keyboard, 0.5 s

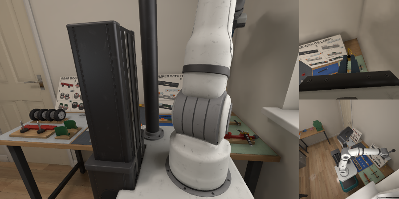R 424 -50 802, 18 83 53, 94 1 -34, 9. Base. Camera 425, -1 32 95, 100 4 0

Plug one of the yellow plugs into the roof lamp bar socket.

> x9 B -98 -6 5.2
